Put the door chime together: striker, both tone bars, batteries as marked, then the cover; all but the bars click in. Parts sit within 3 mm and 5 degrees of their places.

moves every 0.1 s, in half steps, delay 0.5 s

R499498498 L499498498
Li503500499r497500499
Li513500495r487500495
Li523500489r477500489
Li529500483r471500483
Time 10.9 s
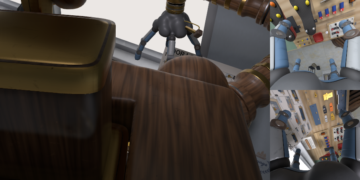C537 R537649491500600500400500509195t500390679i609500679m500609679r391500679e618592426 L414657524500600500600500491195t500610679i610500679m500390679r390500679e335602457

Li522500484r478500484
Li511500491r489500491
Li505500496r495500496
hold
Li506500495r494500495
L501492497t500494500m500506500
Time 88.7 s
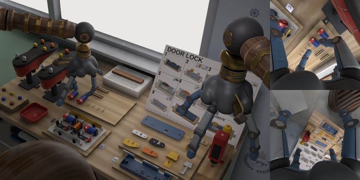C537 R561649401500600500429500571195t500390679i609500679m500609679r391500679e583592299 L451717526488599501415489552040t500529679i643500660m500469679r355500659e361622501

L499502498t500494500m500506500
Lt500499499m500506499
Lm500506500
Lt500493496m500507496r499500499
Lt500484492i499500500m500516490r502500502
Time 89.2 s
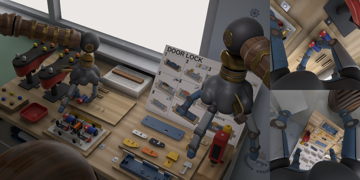C537 R562649401500600500429500570195t500390679i609500679m500609679r391500679e583592299 L451725526484599501415486552024t500520680i643500660m500476679r355500659e365626501

Lt500477488i496500504m500525483r506500505
Lt500478488i493500506m500528482r509500507
Li493500505r509500507
Li493500505m500529481r506500504
Li493500504r503500502
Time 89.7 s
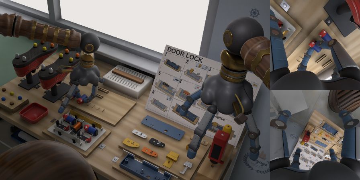C537 R562649401500600500429500570195t500390679i609500679m500609679r391500679e583592299 L452725526484599501415486552019t500518679i642500661m500480679r356500660e365626501

L501498497i493500504
Li493500504
Li492500504
hold
Li494500503r499500499
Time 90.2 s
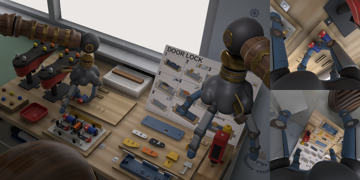C537 R562649401500600500429500571195t500390679i609500679m500609679r391500679e583592299 L452725526485599501415486552017t500517679i631500670m500480679r372500672e365626501

L499494498i494500503
L499484498
L499470498
L499456498
L502454487499492498500
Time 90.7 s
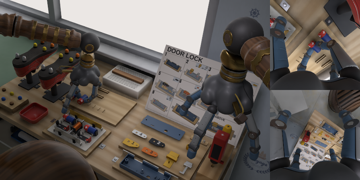C537 R562649401500600500429500570195t500390679i609500679m500609679r391500679e583592299 L452725526485599501415486552017t500517679i620500675m500480679r373500672e365626501

L506462465501476496500e496488499
L508472453501466496500e496494499
L510478451500464494500e496498499
L507484449500464494500
L504486453498464494500
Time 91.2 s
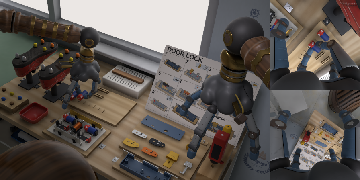C537 R562649401500600500429500571195t500390679i609500679m500609679r391500679e583592299 L452718525485599501415486551017t500517679i616500677m500480679r376500674e364623502

L501488456498464494500
L499490456499464496500
L497492457499464496500
L494494460496464495500e481510493
L490496461496464495500e479510492
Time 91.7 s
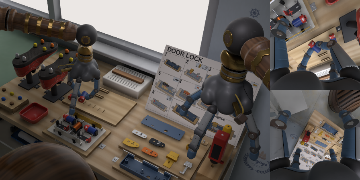C537 R562649401500600500429500570195t500390679i609500679m500609679r391500679e582592299 L455711512491600498402491517017t500517679i616500677m500480679r376500674e359621500

L488496462496466495500e481514492
L485498465495466497500e474514491
L483498468495464497500e472512490
L481498468495464497500e471514488
L480500469495464497500e470518486
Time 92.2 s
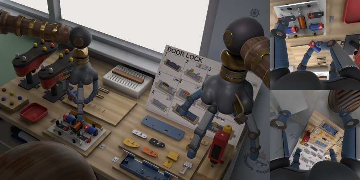C537 R562648401500600500429500570195t500390679i609500679m500609679r391500679e583592299 L454710500497600494402496482017t500517679i616500677m500480679r376500674e353623498

L476504470495464497500e465520484
L474504471495466497500e463516482
L471506474493466498500e462514480
L469508476493464498500
L467512477493466498500
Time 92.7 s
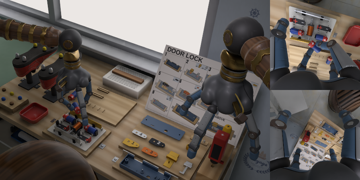C537 R562649401500600500429500570195t500390679i609500679m500609679r391500679e583592299 L449710491503599490414497449017t500517679i616500677m500480679r376500674e344627495

L466516479493468498500
L474514485494476500500
L487508492496488501500t500481488m499530480
L494502495498494501500
L497498497500498500500
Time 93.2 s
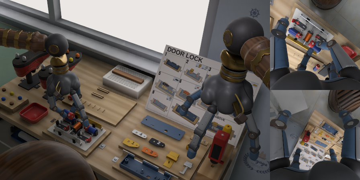C537 R562649401500600500429500570195t500390679i609500679m500609679r391500679e583592299 L441713484509599486436495423017t500517679i616500677m500480679r376500674e331632488

hold
L499498498
hold
L499506496
L498520494503502501500
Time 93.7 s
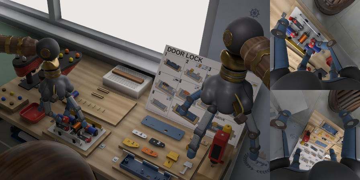C537 R562649401500600500429500571195t500390679i609500679m500609679r391500679e583592300 L438715482511598484446493416017t500517679i616500677m500480679r376500674e327635484

L496524495503504503500
L494512500503502503500
L494504502504500507500
L499504498509500514500
L503508497509500514500
L503510497
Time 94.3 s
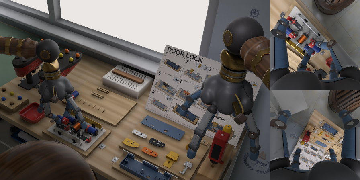C537 R562649401500600500429500570195t500390679i609500679m500609679r391500679e583592300 L437718482510598485445493417017t500517679i616500677m500480679r377500674e327636484

L501506497e511496507
Le506494505
hold
hold
Lt500485492m500523486r496500497
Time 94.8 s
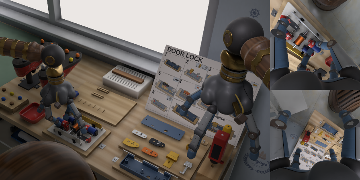C537 R562649401500600500429500571195t500390679i609500679m500609679r391500679e583592300 L437721482501600490445493417017t500517679i616500677m500480679r377500674e333634488

L499498498t500495498m500508496r498500499
L500498500t500501500m500499500r499500500
L500498500m500499500
L500496500t500501499m500498500
L500492500t500501499m500498500r501500500
L499484498t500504499i506500497m500497500r496500498
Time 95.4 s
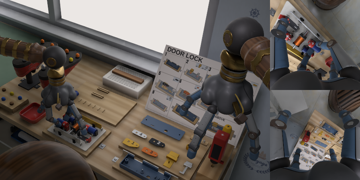C537 R562649401500600500429500570195t500390679i609500679m500609679r391500679e583592300 L437721482501600490445493416017t500517679i616500677m500480679r377500675e333633489

L499476498503500501500m500499500r495500497
L501472496511500501500t500502500i515500492r489500493
L500472494517500501500i517500490m500501500r488500491
L501482496513500502500i516500489r490500492
Li513500490r490500492
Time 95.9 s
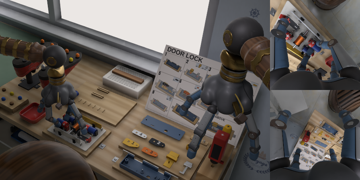C537 R562649401500600500429500570195t500390679i609500679m500609679r391500679e583592300 L437720482501600490445493416023t500520679i616500677m500477679r377500675e333633489

L499498498i510500492r491500492
Lr493500494
Li504500497
hold
L499498498502522499500t500496500m500504500
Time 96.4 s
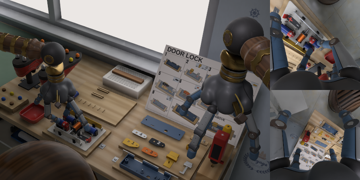C537 R562649401500600500429500571195t500390679i609500679m500609679r391500679e583592300 L437714482500600500446500416027t500523679i637500665m500477679r363500665e335628490

L499500498502562499500t500491496i498500501m500514493r502500502e506476506
L499500498500588500500t500497500i499500500m500504500r499500500
L499498498500594500500t500491495i498500502m500514492r502500502
L499498498500592500500t500502502i502500499m500496503r499500499
L499498498500590500500t500493496i498500502m500510494r501500501e511470507
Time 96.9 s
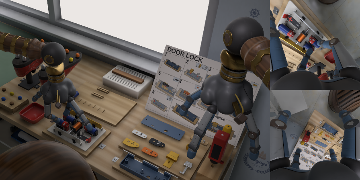C537 R562649401500600500429500570195t500390679i609500679m500609679r391500679e583592300 L437714482500600500444500417026t500523679i646500658m500477679r355500658e334628490

L499498498500590500500t500505503i501500499m500492505r497500497
L499498498500592500500
L497498499500590500500i504500496r497500497e510476505
L499502498500560500500r496500496
L499508498
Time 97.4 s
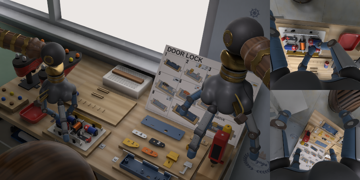C537 R562649401500600500429500570195t500390679i609500679m500609679r391500679e583592300 L437714482500600500403500478005t500514676i645500658m500489674r357500660e336622491

L499514498500502500500i504500496
L499516498r495500496
L499518498
L499524496r498500498
L499526496
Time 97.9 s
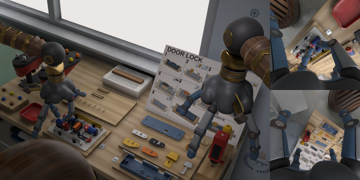C537 R562649401500600500429500570195t500390679i609500679m500609679r391500679e583592300 L437715482500600500416500555017t500519679i643500660m500482679r357500660e338615492

L499526496t500500501
L499528496t500501501i503500497
Lt500497499i502500498m500506498r502500502
Lt500492496i499500501m500512494r507500506
Lt500487493i495500504m500519489
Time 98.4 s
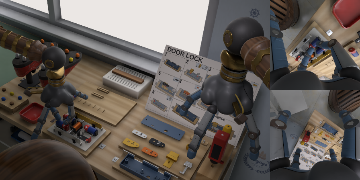C537 R562649400500600500429500570195t500390679i609500679m500609679r391500679e583592300 L437719482500600500416500555017t500519678i643500661m500482678r354500657e338618493

Li494500504m500516490r507500505
L506500492t500496498i497500502m500504497r502500502
L505472494t500509504i505500496m500489504r496500497
Re499500503 L516462524t500516505i510500492m500478507r493500494e508476504
L529466558t500516505m500478507r494500495e529476512
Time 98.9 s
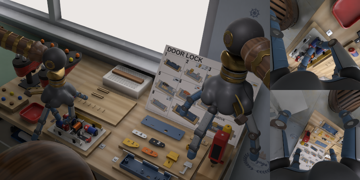C537 R562649400500600500429500570195t500390679i609500679m500609679r391500679e583592300 L437719483499600501416499555010t500517676i641500662m500487676r356500660e339618493

L533478578505500503500r495500496
L528488581511498509500i502500498m500494502
L521494579514498512500r498500498
L514496577516498512500
L507498573516498512500e551482515
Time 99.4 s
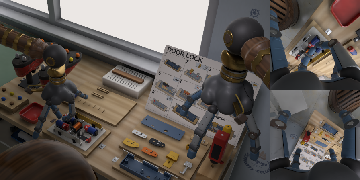C537 R562649400500600500429500571195t500390679i609500679m500609679r391500679e582592299 L440715487500600500416500555022t500522677i643500660m500481676r358500661e341614494

L502500571516498512500
L498500566517498514500
L493504559517498514500
L496504545516498512500
L495504531514498510500
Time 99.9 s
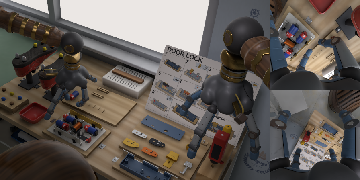C537 R562649401500600500429500570195t500390679i609500679m500609679r391500679e582591299 L445713510491599510416487553037t500528679i646500658m500471679r354500658e354610499

L497502518511500507500
L498502507
L499500503503500501500
hold
hold
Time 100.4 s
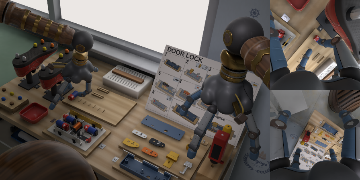C537 R562649401500600500429500570195t500390679i609500679m500609679r391500679e582591299 L444714527479595523418470548037t500528679i646500657m500471679r354500658e363608501

L494514500
L490526503500498500500e507512502
L494520502e511510503
hold
hold
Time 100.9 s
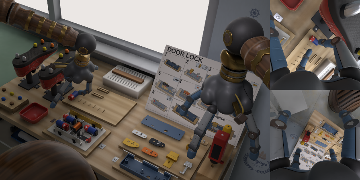C537 R562649401500600500429500570195t500390679i609500679m500609679r391500679e582591299 L444714529476594526418466547037t500528679i646500657m500471679r354500658e365608501

hold
L494512502t500497500m500503500
L492526507t500495500m500505500
L492526507t500495500m500505500
L495520504t500495500m500505500
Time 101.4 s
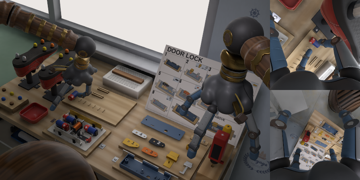C537 R562649401500600500429500571195t500390679i609500679m500609679r391500679e582591299 L443718530476594526418466546037t500528679i646500657m500471679r354500658e365609502

L496512501t500495500m500505500
L497504499t500495500m500505500
L497500499t500495500m500506500
Lt500497498m500505497
Lt500490494i495500505m500516491r505500504
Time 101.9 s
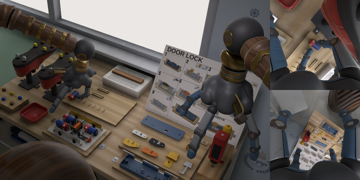C537 R562649401500600500429500570195t500390679i609500679m500609679r391500679e582592299 L442723531476594526418466546028t500523679i646500657m500476679r354500658e365613502

Lt500483489i493500506m500525483r507500506
Lt500481488i492500506m500527482r508500506
Li492500506r508500506
Li492500506m500527483r508500506
L503490495i492500505r508500505
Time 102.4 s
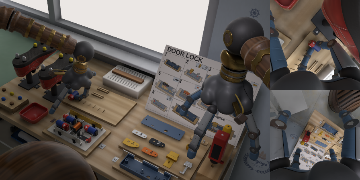C537 R562649401500600500429500570195t500390679i609500679m500609679r391500679e582592299 L441725531476594526418466546019t500519679i646500658m500480679r354500658e364614502

L504478492i492500505r508500505
L509462489i492500505r508500505
L512450484502496499500i492500505r508500505e511474501
L513448469503484497500i491500505r509500505e511474501
L515454453504472492500e506482500
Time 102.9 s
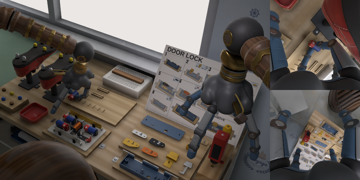C537 R562649401500600500429500570195t500390679i609500679m500609679r391500679e582592299 L441725531476594526418466546016t500517678i633500667m500482678r367500667e364613502

L513464450503466491500i496500502r505500502
L513474450503466491500i497500501r504500502
L513480448502466493500
L515482449502466493500i497500501
L515486449504466492500
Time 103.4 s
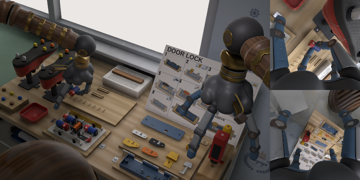C537 R562649401500600500429500570195t500390679i609500679m500609679r391500679e582591299 L444715527476594526415467541016t500517678i622500674m500482678r378500674e365608501

L513488450504466492500e522504503
L513490450504466492500e520506504
L513492450503466495500e523514505
L513494450503464495500e525516505
L515496449504464492500e520518504
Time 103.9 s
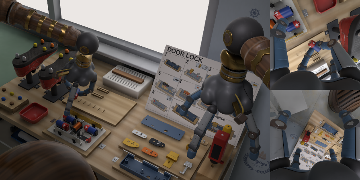C537 R562649401500600500429500570195t500390679i609500679m500609679r391500679e582591299 L449708512476595521404474507016t500517678i616500677m500482678r384500677e366608502

L513498450505466494500e520520504
L513500448503466495500e527514504
L513504448503466495500e528520504
L513504450505466494500e528520504
Re502506506 L513508450503464495500
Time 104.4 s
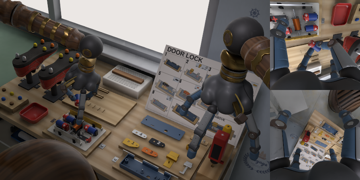C537 R562649401500600500429500571195t500390679i609500679m500609679r391500679e582591299 L452706499476595517405480476016t500517678i615500677m500482678r384500677e370610503

L513510450503464495500
L513516450503466497500
L514516451503466497500e536520501
L512524452503468497500e532528500
L511526457503472497500e527532500
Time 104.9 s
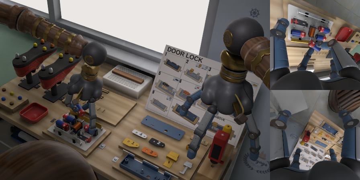C537 R562648401500600500429500571195t500390679i609500679m500609679r391500679e583591299 L457707484476596513420487442016t500517678i615500677m500482678r384500677e377616504

L505520471501482497500
L501510485499490498500
hold
hold
hold
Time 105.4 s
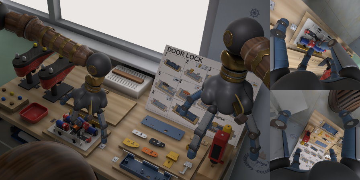C537 R562649401500600500429500570195t500390679i609500679m500609679r391500679e582592299 L460712471475597508440492420016t500517678i615500677m500482678r384500677e383622504

hold
hold
L498498501
hold
hold
L497500499
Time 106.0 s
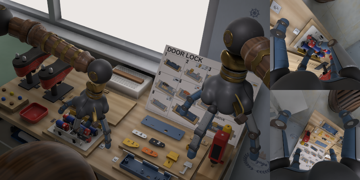C537 R562649401500600500429500570195t500390679i609500679m500609679r391500679e582592299 L462715468476597507448493415016t500517678i615500677m500482678r384500677e385625504

L497500499502500499500
L497500499
L497514499501498502500
L497526497501496502500
L501520496499498498500
L503508495496500493500
L499504498491500486500
L494506502488500481500
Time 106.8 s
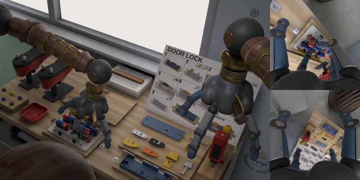C537 R562649401500600500429500570195t500390679i609500679m500609679r391500679e582592299 L461716468475597507449493414016t500517678i615500677m500482678r384500677e385626504

L490508503491500486500
L492508502
L496506501
hold
hold
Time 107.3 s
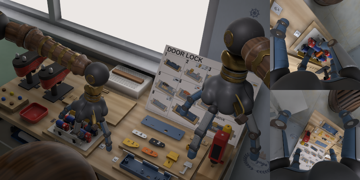C537 R562649401500600500429500570195t500390679i609500679m500609679r391500679e583592299 L462720467484599501449493414016t500517678i615500677m500482678r384500677e377631503

hold
L496502501t500486492m500520488
L496500501t500495498m500507497
Lt500501500m500499500
L496498501t500501500
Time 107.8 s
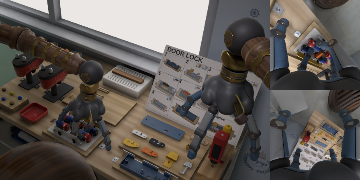C537 R562649400500600500429500571195t500390679i609500679m500609679r391500679e583592299 L461721467486599500449493415015t500517678i615500677m500482678r384500677e374632502

L496496501t500502499m500498499
L498492501
L499484498
L499476498501500497500t500501501i510500495m499498501r490500495e494486502
L497472497501500485500t500502501i519500489r483500491e459492496
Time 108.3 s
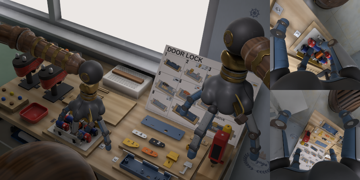C537 R562649401500600500429500570195t500390679i609500679m500609679r391500679e583592299 L461721468486599500449493414019t500519678i615500677m501480678r384500677e374632502

L495474497500500475500t500502501i520500488m500498501r478500486e432498490
L495484497500500481500i519500488r482500487e449506491
L497492499499500492500t500501500i513500491r488500490e482504495
Li508500494r493500494
Li504500497r496500496
